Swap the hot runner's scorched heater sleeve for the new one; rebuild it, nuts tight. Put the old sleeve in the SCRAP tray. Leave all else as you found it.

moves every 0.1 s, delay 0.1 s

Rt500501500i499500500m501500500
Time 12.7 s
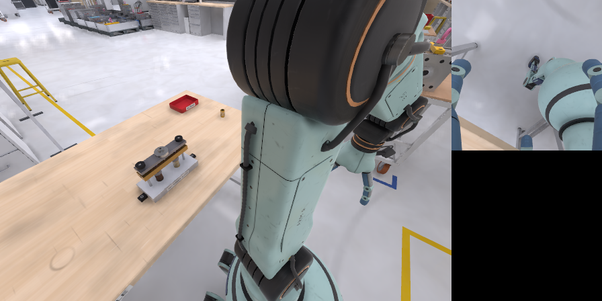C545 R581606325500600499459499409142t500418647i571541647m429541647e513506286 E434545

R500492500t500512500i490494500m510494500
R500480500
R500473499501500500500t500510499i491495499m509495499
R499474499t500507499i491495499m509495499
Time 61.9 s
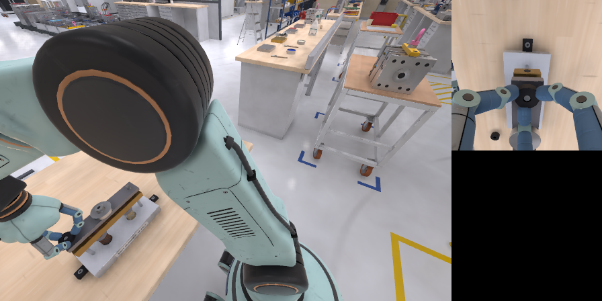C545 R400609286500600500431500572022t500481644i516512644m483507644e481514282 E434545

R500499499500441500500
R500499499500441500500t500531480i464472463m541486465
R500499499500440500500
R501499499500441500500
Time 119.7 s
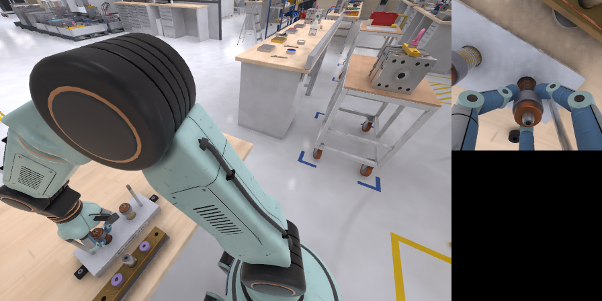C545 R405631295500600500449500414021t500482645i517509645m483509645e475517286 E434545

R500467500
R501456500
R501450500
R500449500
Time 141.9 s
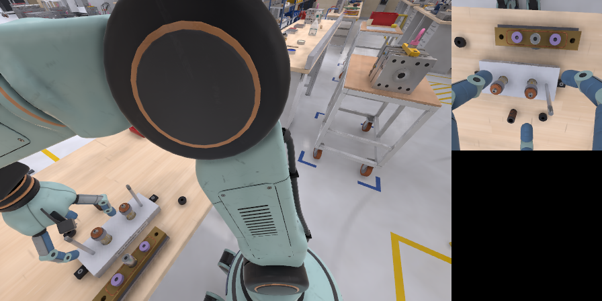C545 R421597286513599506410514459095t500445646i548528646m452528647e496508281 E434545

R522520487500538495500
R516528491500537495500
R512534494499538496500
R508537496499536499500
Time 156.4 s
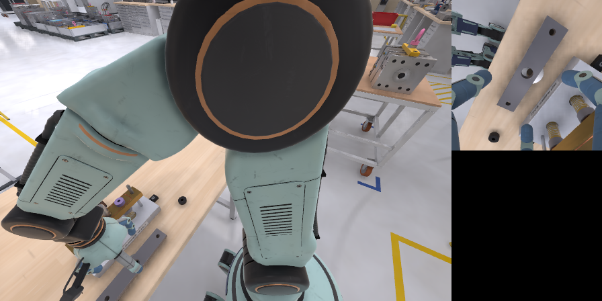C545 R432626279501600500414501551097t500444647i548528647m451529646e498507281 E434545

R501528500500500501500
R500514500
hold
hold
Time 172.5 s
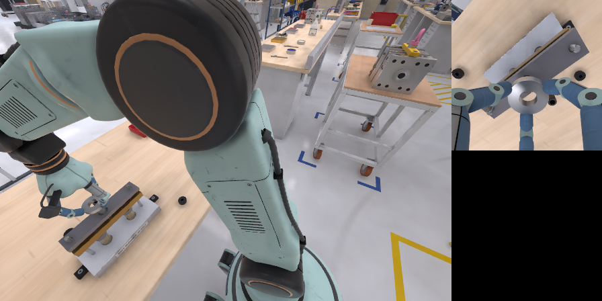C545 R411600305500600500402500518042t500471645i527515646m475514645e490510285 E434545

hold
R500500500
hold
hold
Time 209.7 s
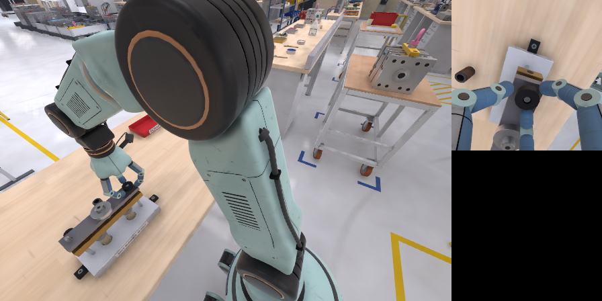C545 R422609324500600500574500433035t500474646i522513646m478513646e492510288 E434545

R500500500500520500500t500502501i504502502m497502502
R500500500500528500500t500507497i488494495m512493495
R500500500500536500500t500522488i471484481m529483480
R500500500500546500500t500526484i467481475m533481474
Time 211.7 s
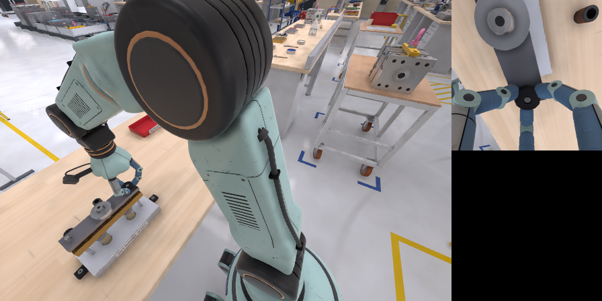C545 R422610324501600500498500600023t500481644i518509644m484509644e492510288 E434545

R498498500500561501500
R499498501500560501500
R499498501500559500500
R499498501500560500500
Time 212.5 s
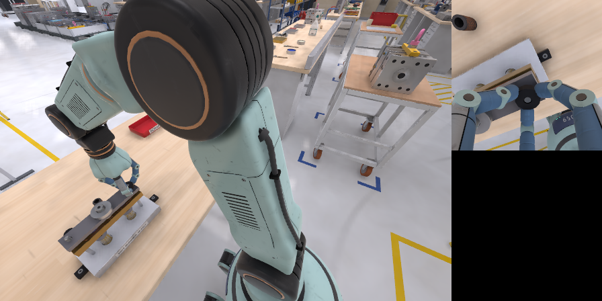C545 R422610323500600500599500486023t500481644i519509644m484510644e492510288 E434545

R500497502500512500500
hold
hold
R500500500500500500500
hold
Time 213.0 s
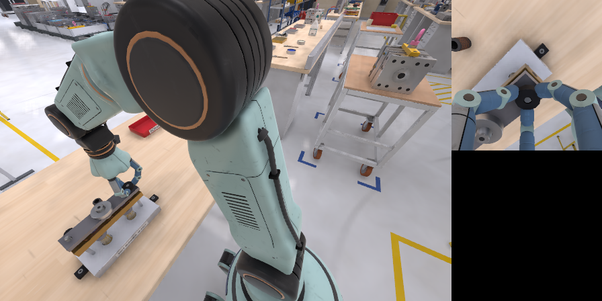C545 R422610323500600500597500475023t500481644i519509644m484510644e492510288 E434545

hold
hold
R501498501500496500500t500527483i463481470m532481473
R501497502500491501500t500512494i482491490m515491491
R500497501500486501500t500499500i501500500m500501500
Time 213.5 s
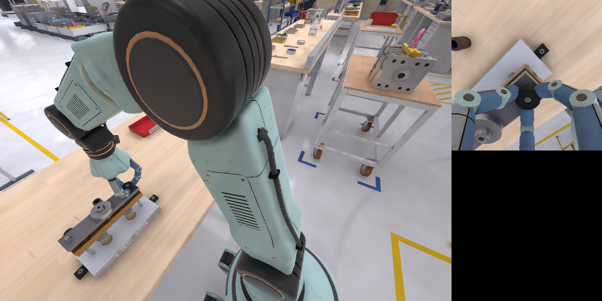C545 R422610323500600500598500479023t500481644i518509645m484509644e492510288 E434545

R500498501500480500500t500497500i503500500m499502500
R500498501500469500500t500496500i505501500m498503500
R500499501500459500500t500493501i506502501m496505500
R500500500500450500500i506504501m494505501
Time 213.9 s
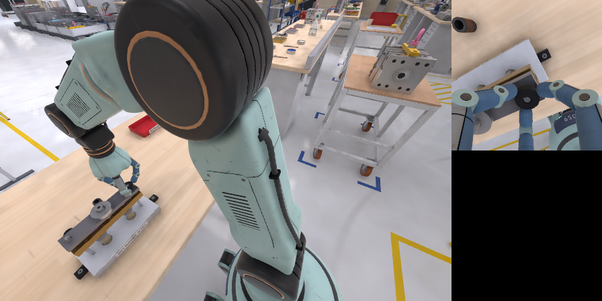C545 R422609324500600500599500517031t500476644i522511645m480512645e492510288 E434545

R500501500501443500500t500495501i504503501
R500500500501441500500t500497501i502502501m497501501
R500500500500439500500t500498501
R500500500500440500500
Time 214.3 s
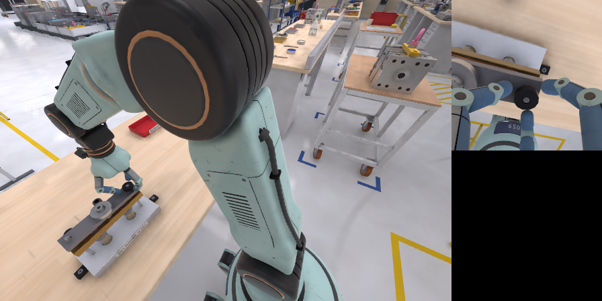C545 R422609324500600501562499579043t500471646i526514646m474515646e492510288 E434545

R500500500500441500500i500501500
R500500500500440500500
R500500500500441500500
R500500500500441500500
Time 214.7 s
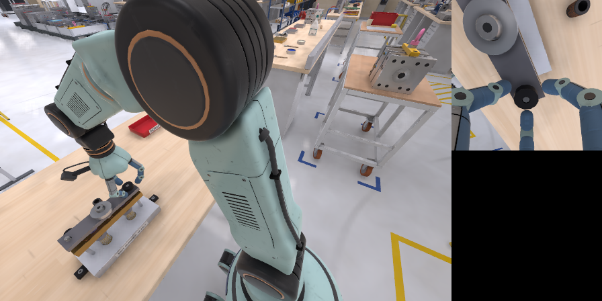C545 R422609324500600500467500594044t500470646i527515647m474515646e492510288 E434545

R500500500500440500500
R500500500501442500500
R500500500501448500500
R500500500500468500500
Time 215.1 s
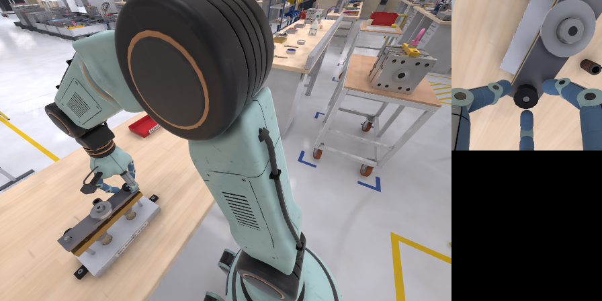C545 R422609324500600500407500536045t500470646i527515647m474515646e492510288 E434545

R500500500
hold
hold
Rt500511500i490494500m509494500
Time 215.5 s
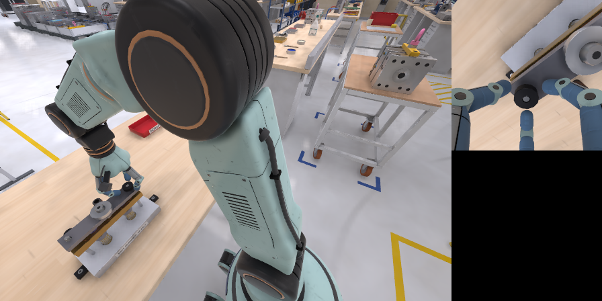C545 R422609324500600500402500518045t500470646i527515647m474515646e492510288 E434545

Rt500504499i494496498m506497498
Rt500517493i478487489m522488489
Rt500504500i496498500m503498500
Rt500501500i499500500m501499500
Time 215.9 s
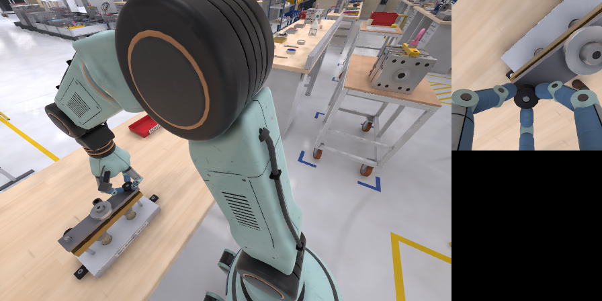C545 R422609324500600500402500518026t500478645i518510645m482510644e492510288 E434545

Rt500515493i480489489m519489489
Rt500529482i465480471m535480471
Rt500534477i460477463m540477463
R500500500500505500500i461478464m539479465
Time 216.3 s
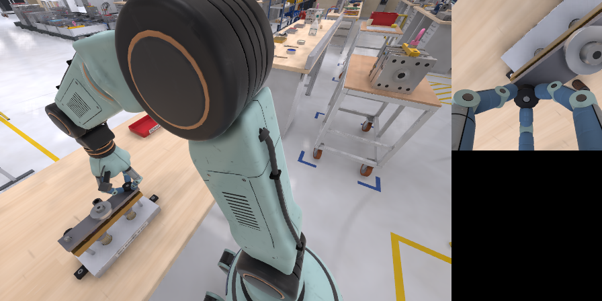C545 R422609324500600500402500518023t500480644i517510644m483509644e492510288 E434545

R500499499500515500500
R500499499500530500500t500532479m538480466
R500499499500546500500
R500499499500548500500
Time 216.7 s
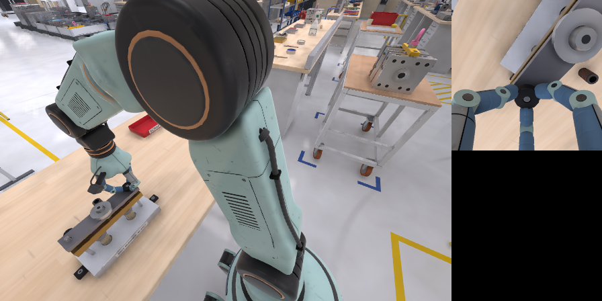C545 R422609324500600500412500548023t500480644i518509644m484509644e492510288 E434545

R499499499500539500500
R499499499500530500500
R499499499500527500500
R499499500500526500500
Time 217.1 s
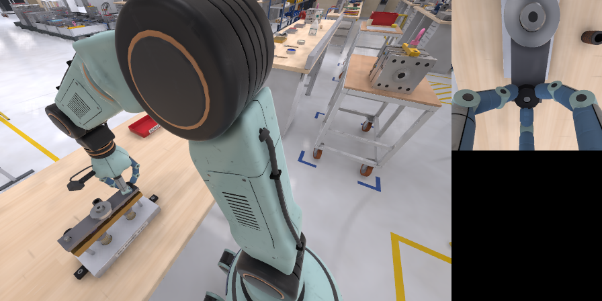C545 R422609324500600500455500589023t500480644i518509644m484509644e492510288 E434545

R499499500500526500500
R499499500500526500500
R499499500500526500500
R499499500500526500500
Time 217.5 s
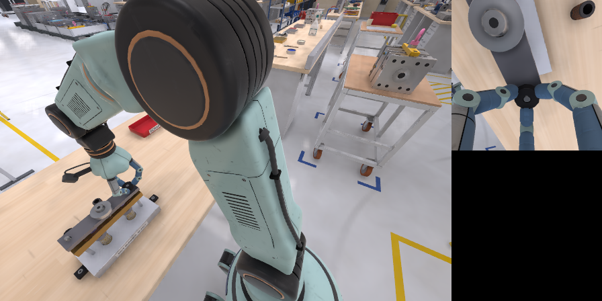C545 R422609324500600500491500600023t500480644i518509644m484509644e492510288 E434545

R499499500500526500500
R499499500500526500500
R499499500500526501500
R499499500500526501500
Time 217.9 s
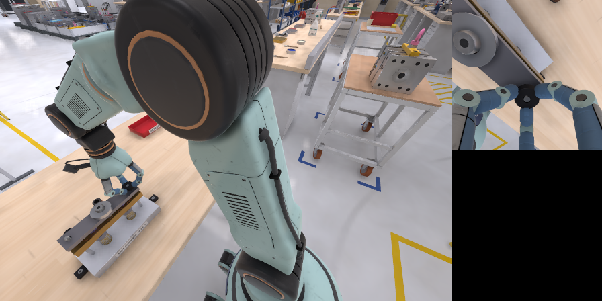C545 R422609324500600500524500597023t500480644i518509644m484509644e492510288 E434545

R498499501500526500500i459479463
R498499501500527500500i458482464m535477467
R499499501500527500500i457484463m534474466
R500498500500526500500i457487464m533471466
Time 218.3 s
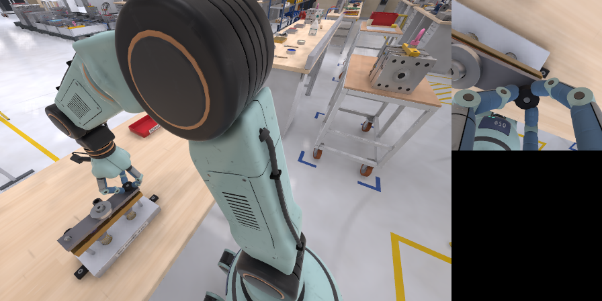C545 R422609324500600500563500578022t500481644i519503644m488516643e492510288 E434545

R500498501500526500500
R500498501500526500500t500527483i458493469m527469471
R500498501500525500500t501530480i455493465m528465466
R501498501500526500500t501530480i455495465m526463466
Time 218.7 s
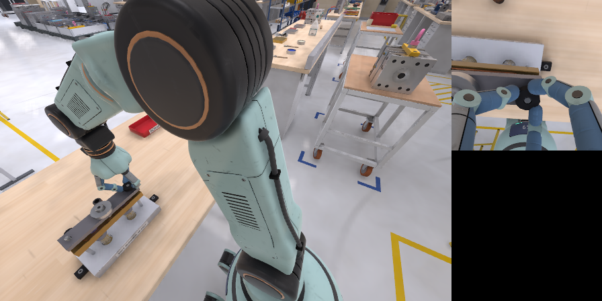C545 R422609324500600500587500549023t500481644i519498643m493519642e492510288 E434545

R501498501500526500500t501530480i455497466m525461466
R502498498500522500500t501529480i458502468m524459465
R502497497500515500500t501529481i460505471m523457465
R503497497500511500500t501528481i460507472m523455462
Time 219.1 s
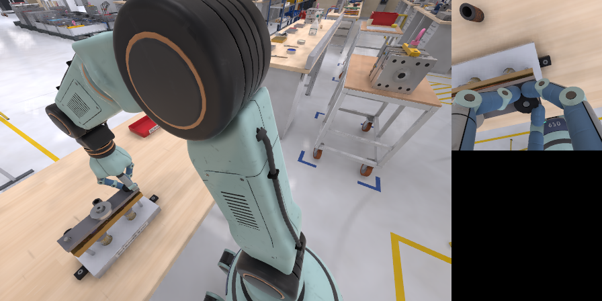C545 R421610324500600500598500519019t500483643i512492639m494521642e492510288 E434545

R503498497500509500500t501528480i463512476m522453460
R503498497500508500500t502528480i464514477
R503497497500508500500t502529480i465515479
R503498497500512499500t500531479i468497475m516467476
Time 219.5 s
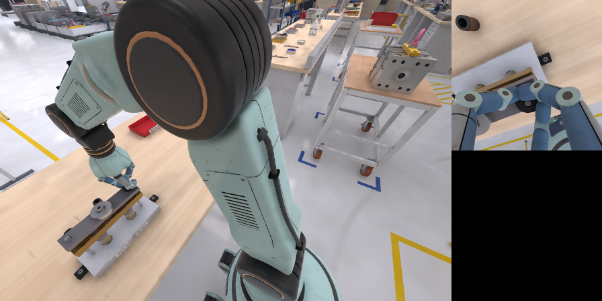C545 R421609324499600500600501505008t500486641i507490635m509505631e492510288 E434545

R506498498499518499500t500527483i472498481m510485490
R506498499499521500500t500525485i475499485m509487491
R506499499500519500500t500524487i476501488m506488494
R506500499500514499500t500521489i479503491m502490497
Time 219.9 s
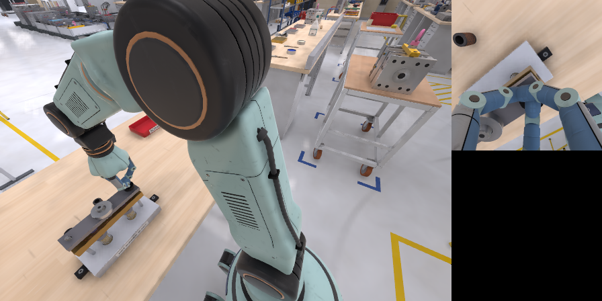C545 R421609324499600500597501478008t500486644i508489637m509503633e492510288 E434545

Rt500518492i483505496m499493501
Rt500514495i488508500m495496505
Rt500512496i491510502m493497506
Rt500511496i492511502m494498505
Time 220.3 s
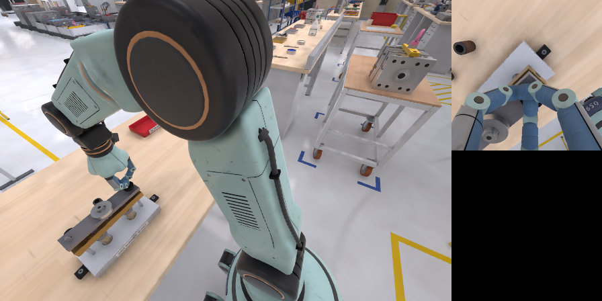C545 R420608324499600500596501472006t500485648i508489640m505502638e492510288 E434545

R506500500t500509496i496507502m492501505
R506495499t500499498i505512504m483506507
R506490499t500488499i516519505m473512507
R505486499t500485499i520521505m474513505
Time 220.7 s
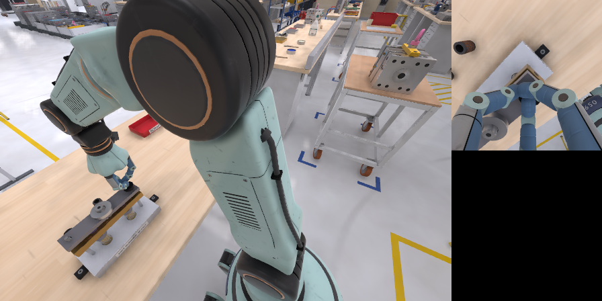C545 R422606324500600500596500472012t500482647i513499644m491507645e493510287 E434545

R501489500i514517502
R499496500
hold
hold
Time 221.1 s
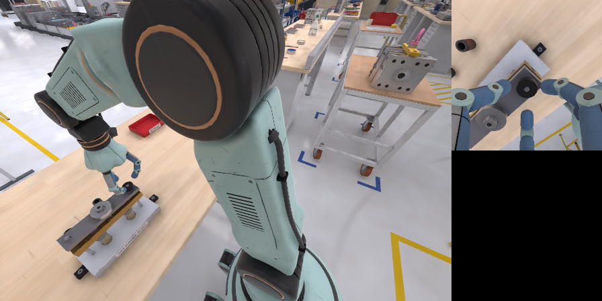C545 R422603324500600500596500472045t500469647i527515646m474516647e494509287 E434545

hold
R500500500500491500500
R500500500500480500500
R500500500500467500500
R500500500500456500500
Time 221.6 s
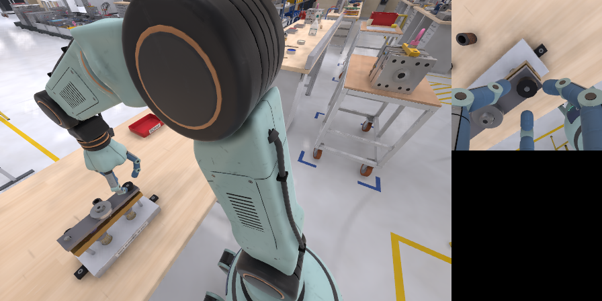C545 R422603324500600500600500493046t500469647i527516646m474516647e494509287 E434545

R500501500500451500500
R500501500500449500500
R500500500500448500500
R500500500500448500500
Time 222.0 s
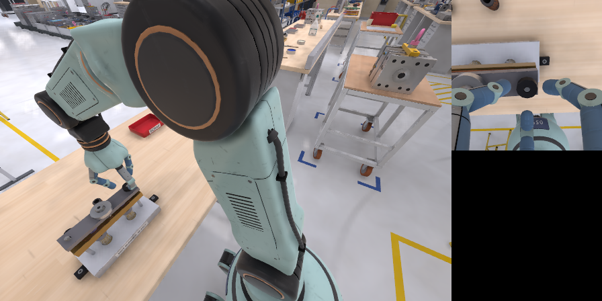C545 R422603324500600500578500562046t500469647i527516646m474516647e494509287 E434545

R500500500500448501500
R500500500500449501500
R500500501501448500500
R500501500501447500500
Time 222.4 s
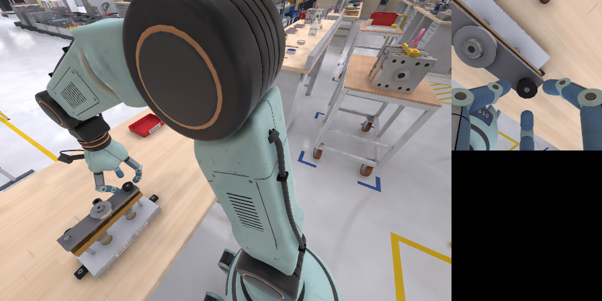C545 R422603324500600500512500599046t500469647i527516646m474516647e494509287 E434545

R500501500500448500500
R500500500500448500500
R500500500500448500500
R500500500500448500500
